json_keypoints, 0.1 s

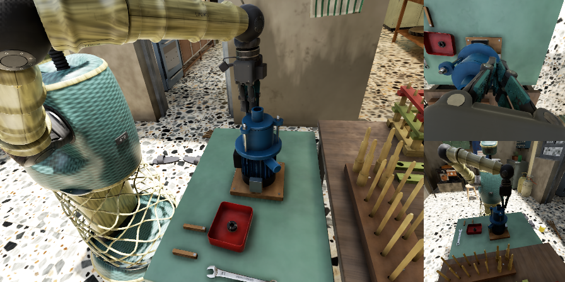R 678 124 264, 0 0 -100, 11 99 0, 6. Camera 891 -493 597, -42 71 -57, 89 43 -13
{"arm": {"points": [677.9, 124.8, 384.2, 676.3, 111.5, 264.3, 679.3, 137.5, 264.2]}}

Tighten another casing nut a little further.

{"arm": {"points": [678.2, 124.5, 384.0, 677.1, 114.1, 264.1, 679.0, 134.5, 264.0]}}
